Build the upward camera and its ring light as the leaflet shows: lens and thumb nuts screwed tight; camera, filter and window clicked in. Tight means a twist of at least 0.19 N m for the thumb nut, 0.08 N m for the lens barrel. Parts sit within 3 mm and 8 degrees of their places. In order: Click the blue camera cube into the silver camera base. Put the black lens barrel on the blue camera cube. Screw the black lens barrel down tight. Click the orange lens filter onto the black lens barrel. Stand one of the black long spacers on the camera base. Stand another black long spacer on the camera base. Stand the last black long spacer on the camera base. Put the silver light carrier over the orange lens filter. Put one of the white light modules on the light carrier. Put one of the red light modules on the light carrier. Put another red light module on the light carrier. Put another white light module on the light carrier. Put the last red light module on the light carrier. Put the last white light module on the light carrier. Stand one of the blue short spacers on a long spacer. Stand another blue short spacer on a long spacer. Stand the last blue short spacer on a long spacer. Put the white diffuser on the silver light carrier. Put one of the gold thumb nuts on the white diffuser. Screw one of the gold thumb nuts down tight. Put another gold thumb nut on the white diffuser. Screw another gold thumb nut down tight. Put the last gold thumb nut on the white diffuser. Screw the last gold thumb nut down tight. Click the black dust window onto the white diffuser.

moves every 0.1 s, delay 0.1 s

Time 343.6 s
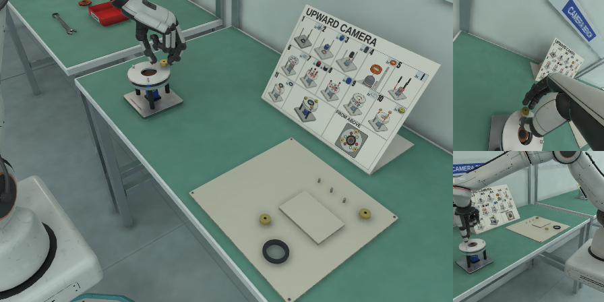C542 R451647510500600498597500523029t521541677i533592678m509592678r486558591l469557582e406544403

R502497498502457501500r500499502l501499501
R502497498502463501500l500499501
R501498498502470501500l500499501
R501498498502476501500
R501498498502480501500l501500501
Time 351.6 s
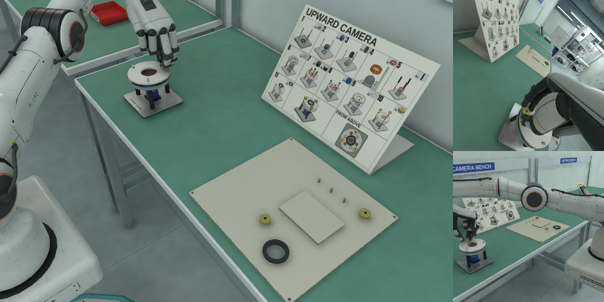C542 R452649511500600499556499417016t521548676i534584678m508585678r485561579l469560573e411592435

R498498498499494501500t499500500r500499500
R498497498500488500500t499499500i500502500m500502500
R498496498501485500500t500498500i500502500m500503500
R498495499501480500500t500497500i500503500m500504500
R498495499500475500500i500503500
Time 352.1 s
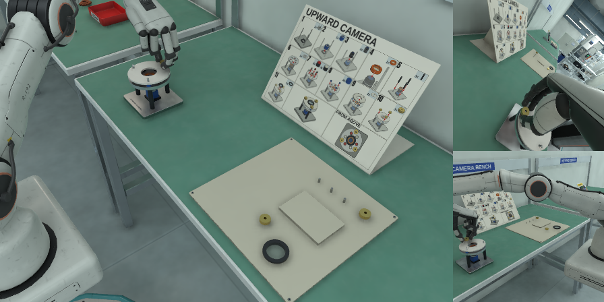C542 R452648511500600499571499429022t520545676i534588678m508589678r486560580l469560573e408576429

R498496498501471500500t500498500i500503500m500502500r500499502l500499502
R498496498501466501500t501498500r500496504l501497507
R499496498501463501500r500498508l501498504
R499497498501460500500l502497505
R500497497502459500500r500500504l501498504
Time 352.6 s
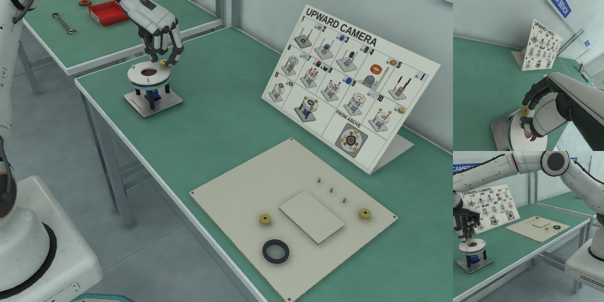C542 R451647511499600498599500484028t521542676i534591678m508591678r486557586l469557578e405552412

R500497497502458500500r500500503l501498504
R501496497501456500500r500500503l500500503
R501497498501456501500r500500503
R502497499502460501500r500500503l500501502
R502498498502466501500m501500500
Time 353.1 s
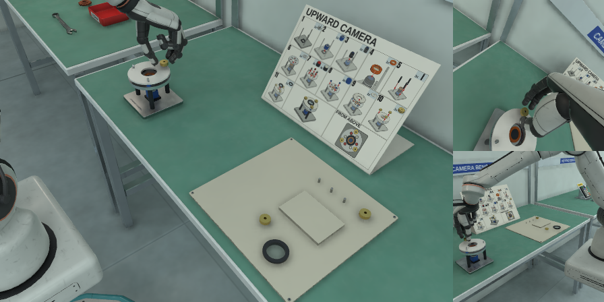C542 R452647510500600497579502561028t521542676i534591678m508591678r486557592l469555583e408539396

R501498498502473501500
R500498498502479501500
R500498498501482501500
R501499498501484501500
R501498499501485501500
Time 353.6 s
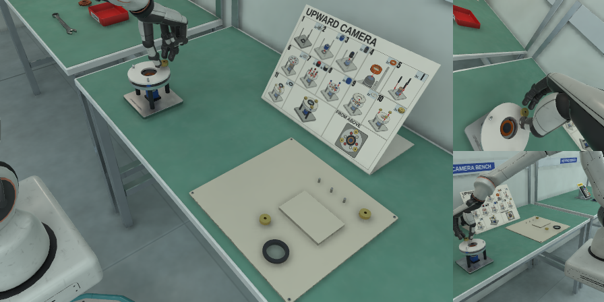C542 R451647510501600498545502589028t521542676i534591678m509591678r486557593l469556584e412538392

R500499499501486501500
R500499499501486501500
R501499498501485501500
R500498499501484501500
R500498499501483501500
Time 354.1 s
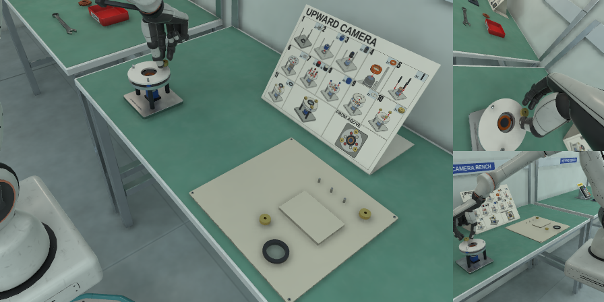C542 R452647510501600499518501598028t521542676i534591678m509591678r486557593l469556584e415539392

R500499499500480501500
R501499498500478501500
R501499499501474501500
R501499499501469502500
R501499499500465502500
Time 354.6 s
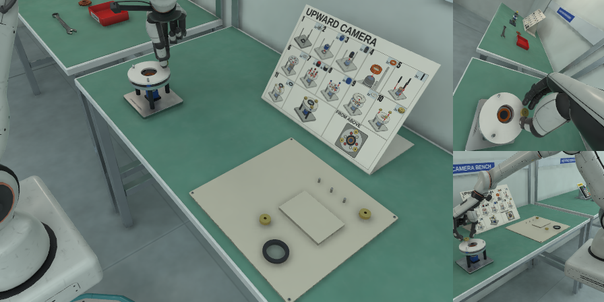C542 R451647510501600499475501597028t521542676i534591678m509591678r486557593l469556584e422544397

R502500498500462502500
R501500498500461502500
R501500499499460502500
R500500499499462501500
R499502499499465501500
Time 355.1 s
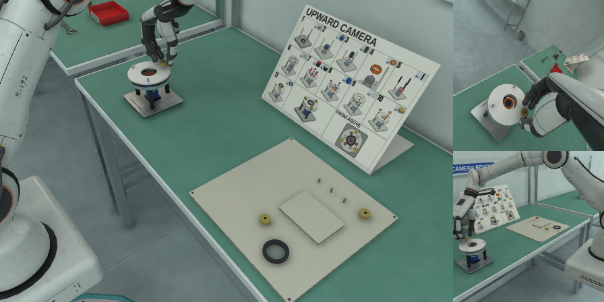C542 R452647511501600500416501554028t521542676i534591678m509591678r486557593l469556584e433562412

R499502499499469501500
R500503499498476501500
R500503498498481501500
R500503498498484501500
R499501498499490501500
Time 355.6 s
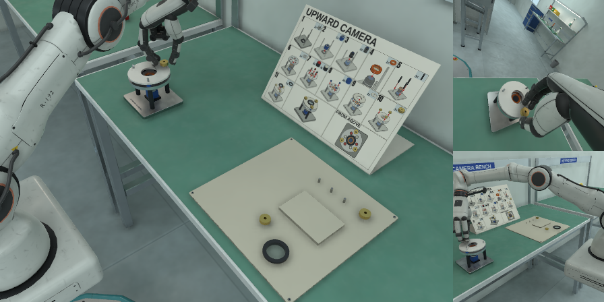C542 R452648511500600500400500508028t521542676i534591678m509591678r486557593l469556584e437585424

R499501498499497500500
hold
hold
hold
Ri500499500m500499500
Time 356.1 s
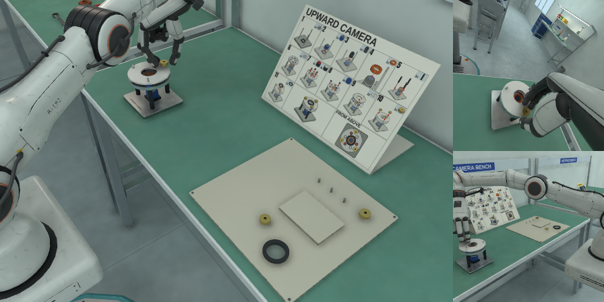C542 R452649511500600499400500503028t521542676i534591678m509591678r486557593l469556584e437588425

Rt500504500i500495500m500494500
hold
R499499498501500500500i500495500m500494500
R499499498501501500500t500499500i500495500m500494499
R499498498500509500500i500495500m500499499
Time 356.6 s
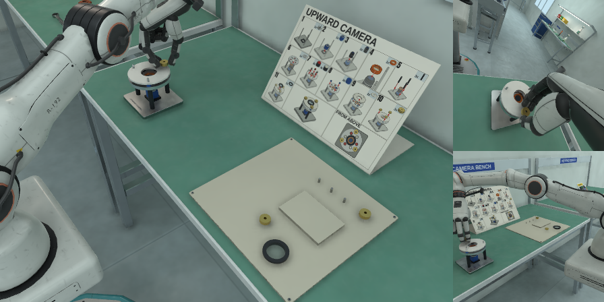C542 R452649511500600500400500503019t521544677i534584678m509584679r486557593l469556584e437586424

R500498498500517500500i500494500
R500498498501521500500t501504499i499499499m499497499
R501498498501526500500t501509498i499498498m499494498r500501497l501500498
R501498498501532500500t502513497i499497498m499492498r500500496l501501496
R501497498502536499500i499495499r500500496
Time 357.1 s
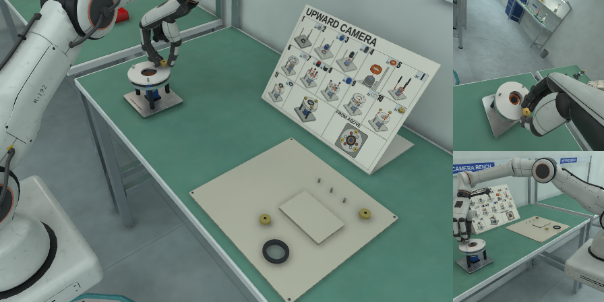C542 R452649511499600498411500546016t521545676i534582678m509583678r486557591l470556582e434565414

R501497498502539499500r500500496l501501496
R500497498502541499500t501511497i499495498r500500496l501501497
R500497498502541499500m500493497r500501496l501501497
R500497498502538499500r500501496l500501497
R500496498502535498500
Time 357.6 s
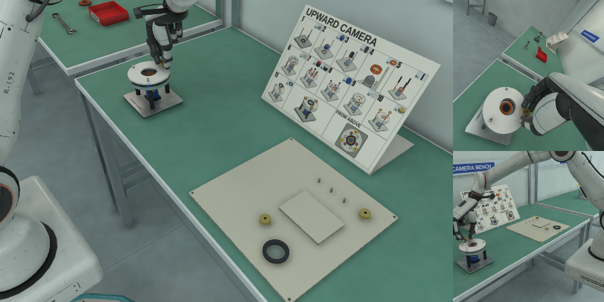C542 R452649511498600499466501594016t521546676i534582678m509583678r486558584l470558576e424545399

R499496498501530498500t500511497r499501496l500501497
R499496498501526499500
R499496498501522499500r500502498l500501497
R499497498500520498500
R499497498500517498500r500502499
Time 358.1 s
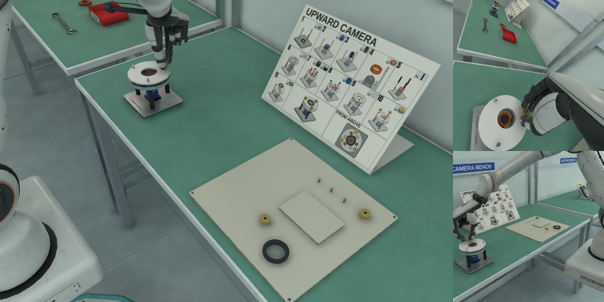C542 R452649510499600500514501599016t521546676i534582678m509584679r486560580l469559572e416539393

R500497498500515499500
R500497498500515499500
R500497498500514499500
R500497498500514499500
R500497498500515499500
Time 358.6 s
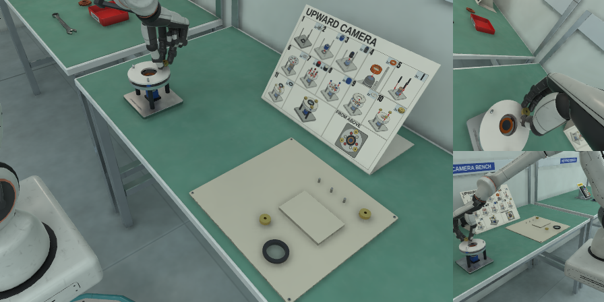C542 R452649510499600500541500591016t521546676i534583678m509584679r486561580l469559572e412538392

R500497498500516499500
R500497499499518499500
R500497499499522500500
R499496498500526499500
R498497498500534499500
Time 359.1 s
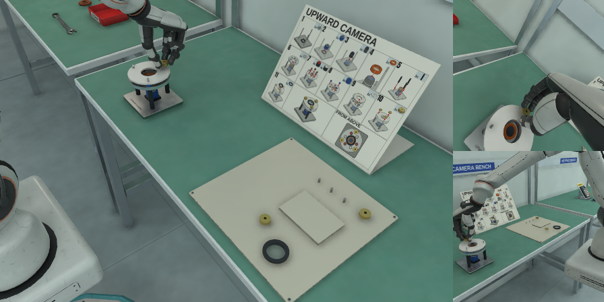C542 R452649510499600500573501569016t521547676i534583678m509585679r486561580l469559572e409539395

R498497499499541499500
R497498499499543499500t500508498i498493498m500490495r499501499
R496498499499543499500
R497499499499543499500
R497499499498541499500
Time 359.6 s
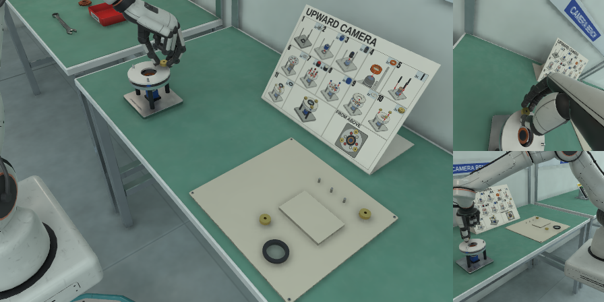C542 R452649511500600501600501496016t521547676i534584678m509585679r485561579l469559572e405550410

R497499499498541500500
R498500500499539500500
R498500500499534500500
R498500499499530501500
R498500499499525501500
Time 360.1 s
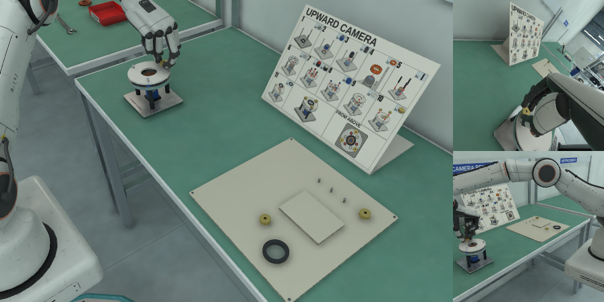C542 R452649511501600500575500434016t521547676i534584678m509585679r485561579l469559572e408573428

R499499498500521501500
R499499497500516501500
R499499498500509501500
hold
hold
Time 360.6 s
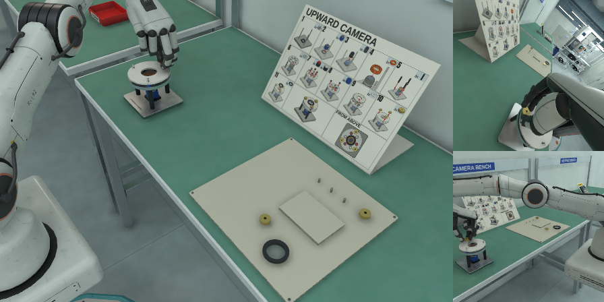C542 R452649511500600500557500418016t520547676i534583678m509585678r485561579l469559572e411590434

Rt501508498m499490496
Rt500504499i499497499m500495498
Rt499500500i500501500m500501500
R498498498500494500500t500499500
R497497499500487500500t500498500i500501500m500501500
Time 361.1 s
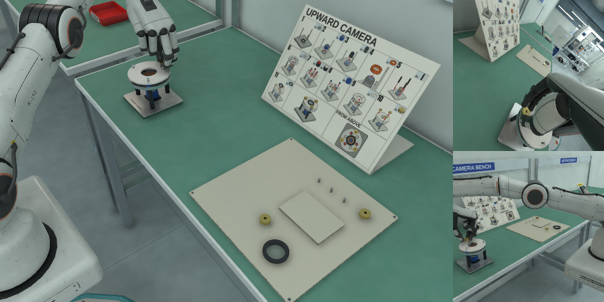C542 R452649511500600499560500420018t520546676i534585678m509586679r485561579l469559572e411587433

R497495499500482500500t500498500i500502500m500502500
R498495499501477500500t500497500i500502500m500503500
R498494498501472500500t500497500i499505499m500506499r500499502l500499502
R498495498501468500500t501498500i499505499r500497509l501497508
R498496498501465500500m500502499r500498506l501498505
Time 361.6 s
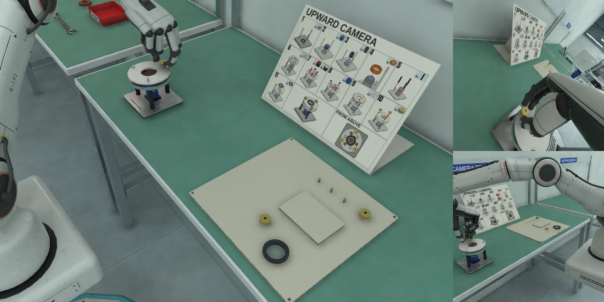C542 R451648511500600499590500456029t520542676i534591678m509593678r486559583l469558575e406563422

R499497498501462500500i500501500m500499500r501496506l501498508
R500496497501460500500i500499500r500497505l501499506
R500496497501458500500
R501496498502457500500r500500502
R502497498502456500500r500501502l500500501
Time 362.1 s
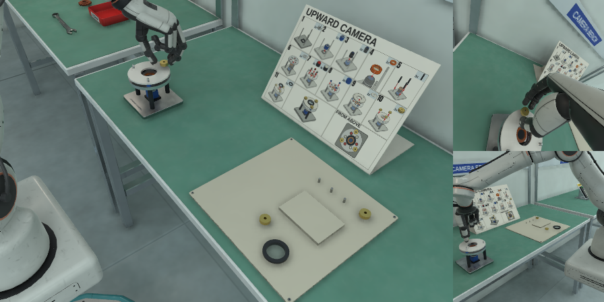C542 R451648511500600498595501532028t521542676i533592678m509592678r486556591l470556584e406544402

R502497498502458501500
R502497498501463501500r500501502
R502497498502470501500
R501498498502477501500
R501498498502481500500
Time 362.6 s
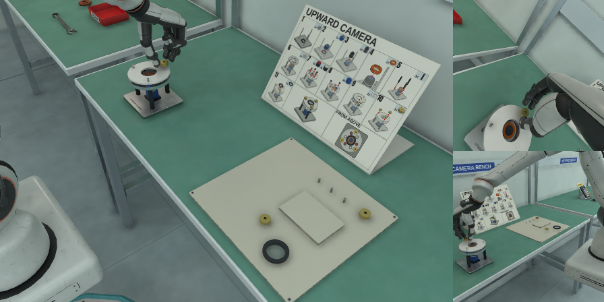C542 R451647510500600499557501582028t521542676i533592678m509592678r486557594l469556585e410538393

R500499498501483500500
R501499499501485501500
R501498499501486501500
R501498499501486501500
R501498498501485501500
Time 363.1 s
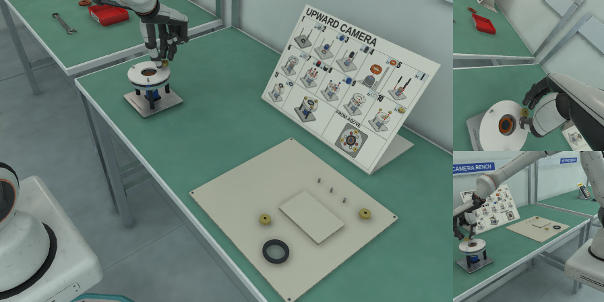C542 R451647510501600499530500595028t521542676i533592678m509592678r486557594l469556585e413538391

R501499498500485501500
R500499499500484501500
R500499499501482501500
R501498499501479501500
R501498499500476501500
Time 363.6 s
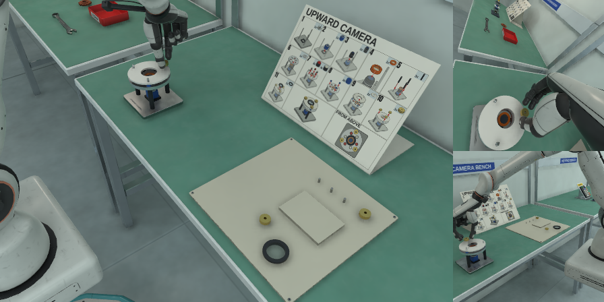C542 R452647510501600500497500600028t521542676i533592678m509592678r486557594l469556585e418540393

R500499499500472501500
R501499498500468501500
R501499498500464502500
R502500499500460502500
R501501499500459502500
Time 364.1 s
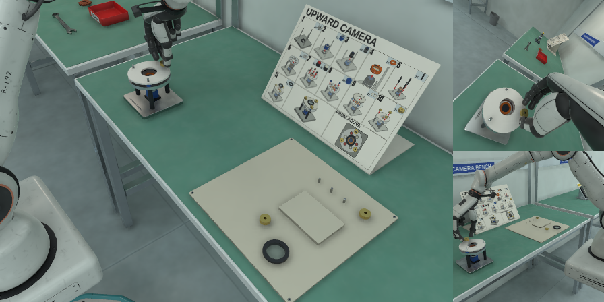C542 R452647511501600500438501578028t521542676i533592678m509592678r486557594l469556585e427550403

R501500498499459501500
R500500498499462501500
R499502499499466502500
R500503499498471501500
R500503498498475500500
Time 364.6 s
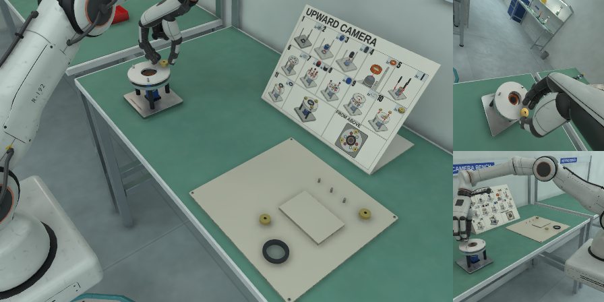C542 R452648511500600502402500521028t521542676i533592678m509592678r486557594l469556585e435573419

R500503498498480500500
R500502498498489501500
hold
hold
hold
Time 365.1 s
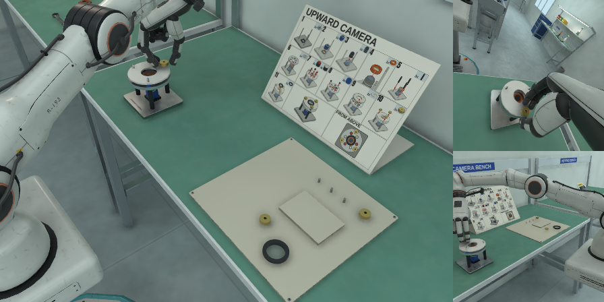C542 R452649511499600500400499503028t521542676i533592678m509592678r486557594l469556585e437587424

hold
Rt500499500i500501500m500499500
R499499498500500499500t500503500i500496500m500495500
Ri500496500
R500499498t500504500i500496500m500495500
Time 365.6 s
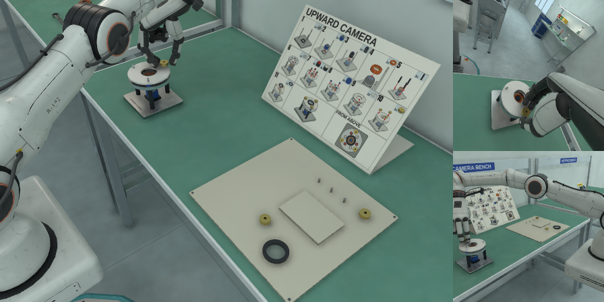C542 R452649511500600500400500503023t521544676i533589678m509588678r486557594l469556585e437586424

R501499498500501500500t500498500i500496500m500495500
R500499498500509500500i500496500m500495500
R499499498501517500500i500496500m500500499
R500498498501521500500i500496500
R501498498501527500500i500496500
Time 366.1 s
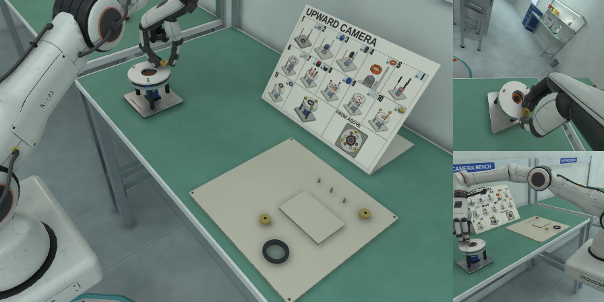C542 R452649511500600499403500524021t521542676i534583678m509585678r486557594l469556585e435574419

R501497498501532499500t500501500i500501500
R501497498502537499500t501505499i499499499m499497499r500500499l501500499
R501498498503539499500t501510498i499497498m499495498r500500496l501501496
R501497498502541499500t501511497i499495498m500494498r500500496
R500497498502541499500i499495499r500500496l501501496
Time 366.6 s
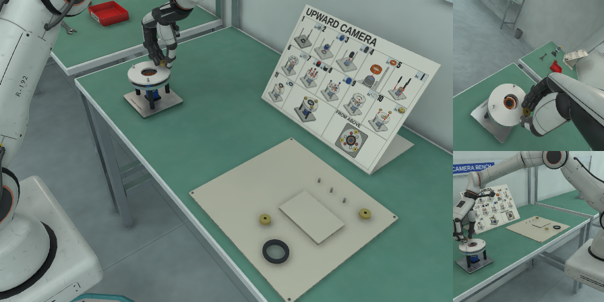C542 R452649510500600498440502580016t522546676i534583677m509585677r486557590l470556581e428551404

R500496498502539499500t501508498i499494499m500494498r500500496l501501497
R500496498502535498500r500501496l501501497
R500497499502530498500i499494498r500501496l500501497
R500497498501526498500r500501496l500500497
R500497498501522498500r499501496l500501497
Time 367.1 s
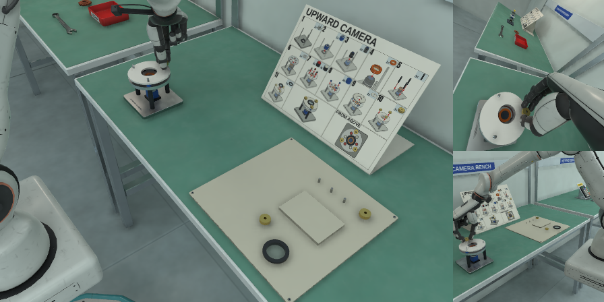C542 R451649510499600499499501600016t522546675i534582678m509585678r486558584l470558576e418541394

R500497498501519499500m499493497r499501497l500501497
R500497498501517499500r499501497
R500497498500516499500
R500497498500515499500r500502499l500500499
R500497498500514499500
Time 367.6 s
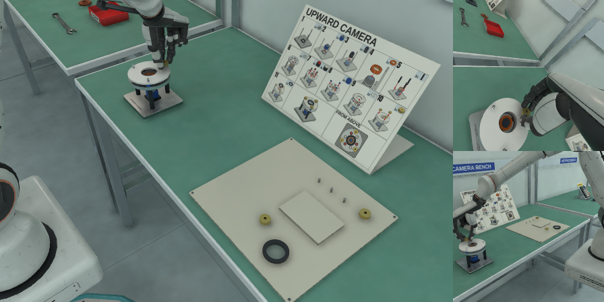C542 R451649510499600500531500595016t522547675i534583678m508585678r486559580l469559573e414538392

R500497498500514498500
R500497498500515499500r500502499
R501497498500516499500
R501497498500518499500
R500497498499523499500t500507498
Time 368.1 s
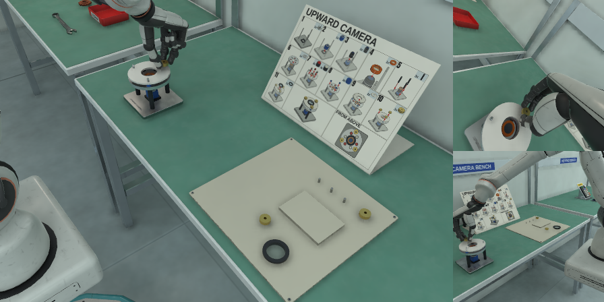C542 R452649510499600500558500582016t522547675i534583678m508585678r486561579l469559572e410538393

R500497498499527499500
R499497498500534499500
R498497498500541499500
R497498498499544498500i498493497m500493497
R497499499499544498500
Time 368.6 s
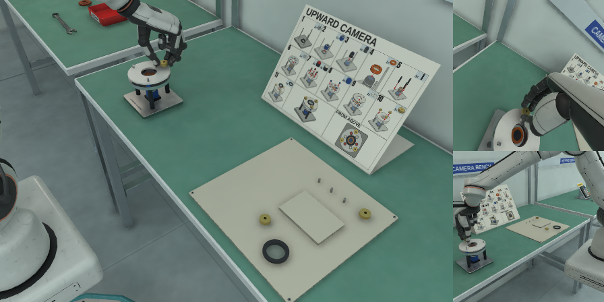C542 R452649510499600501596500527016t522547675i534583678m508585678r486561579l469559572e406544403

R497499499499542499500t500506499i498492497
R497499499499542500500
R498499499499541500500
R498500499499539500500
R498500499499534500500t499505498
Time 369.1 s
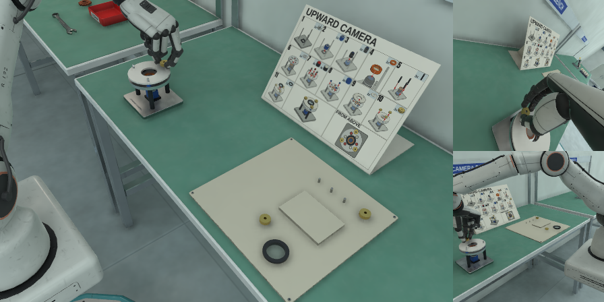C542 R452649511501600501587500451016t522547676i534584678m509585678r486561579l469559572e406564422

R498500498499530501500
R499500498499526501500
R499499497499521501500
R499499497500515501500t500506499
R498499498500507501500
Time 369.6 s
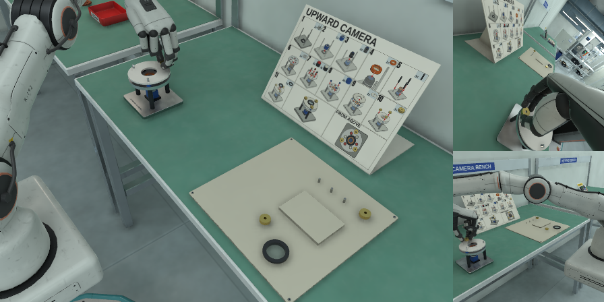C542 R452649511501600500558500419016t521546675i534583678m509585678r486561579l469559572e411588433

R498499497500502500500
hold
hold
R498499498
hold
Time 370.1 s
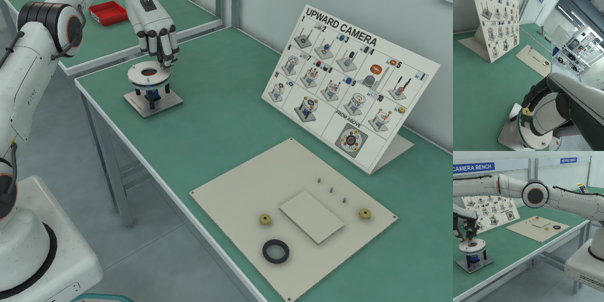C542 R452649511501600500557499418016t522546676i534583678m509584677r486561579l469559572e411589434

hold
Rt500504499i499496499m500497499
Rt500501500i500499500m500499500
R497497498500493500500t500499500i500501500m500501500
R497497498500485500500t500498500i500501500m500501500
R497495499500480501500t500498500i500502500m500502500
R497495499500475500500t500497500i499502499m500503499
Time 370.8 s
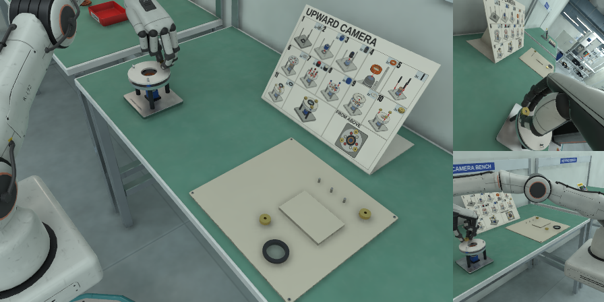C542 R452649511501600499568499427020t522545676i534586678m509586678r486561579l469559572e409577429

R497495499501470500500t500498500
R498496498501467500500t500499500i499501499m500502500
R499496497501464500500t500501500
R498497497501462500500
R499496498501459500500
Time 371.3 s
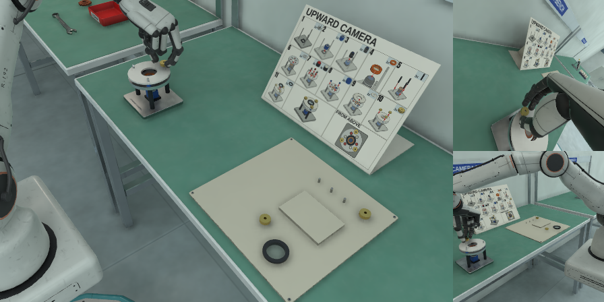C542 R451648511500600499598500480025t522543676i533588677m509589678r486561579l469559572e405553413

R500496498501458500500i501499500
R501497497501457501500i501501500m500501500r500499502l500499502
R502497497501456501500t500499500i500503500m500502500
R502497498502458500500t500498500r500497508l501498507
R501497498502464501500i500502501r500498505l501499505
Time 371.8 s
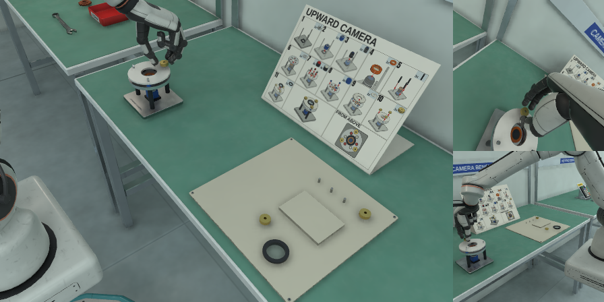C542 R452648510501600498582501558026t522543676i534590677m509591678r486560582l468558574e408539396

R501498498501471501500r500496506
R501498498502478501500r500497505l501498504
R500499498502482501500l501498504
R501499498501484501500t500500501r500500503l501499504
R501498499501485501500r500501502
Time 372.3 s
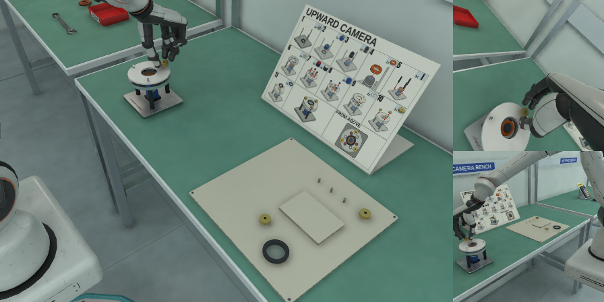C542 R451648510501600499546501589028t522542676i534592678m509591678r486555591l470555582e411538392

R501498499501486501500l500500502
R500498499501486501500r499501502
R500498499501486501500
R500498498500485501500
R501499498500483501500
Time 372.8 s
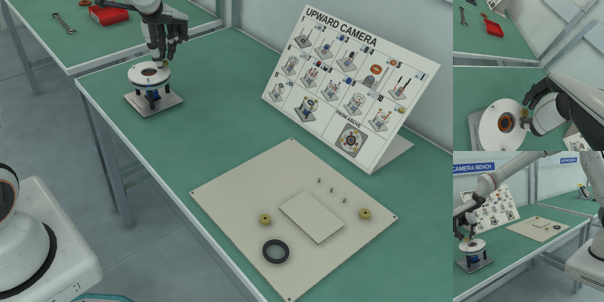C542 R451647510501600499520500598028t522542677i534592678m509591678r486556594l469555585e415538392

R501499499501481501500
R500499499501478501500
R500498499500474501500
R501499499500471501500
R502499498500467501500
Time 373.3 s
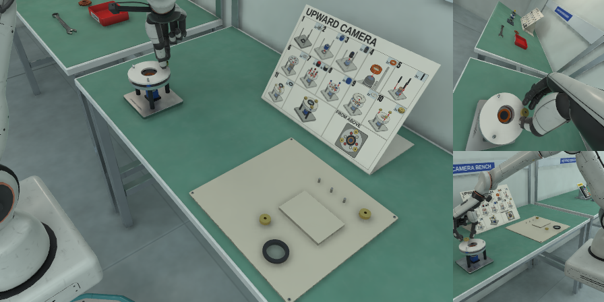C542 R451647510501600499478501598028t521542677i534592678m509591678r486557594l469555585e421543396

R501500498500463502500
R501500499500461502500
R501500499499460502500
R500500498499461501500
R500501499499463501500
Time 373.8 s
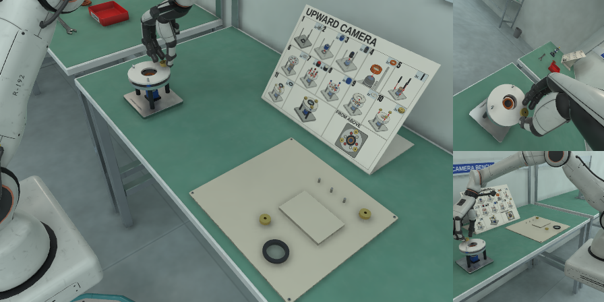C542 R452647510501600501419501558028t522542677i534591678m509591678r485557594l469555585e432559410

R499502499498467501500
R500503499498472501500
R500503498498476501500
R500503498498483501500
R499502498498492501500
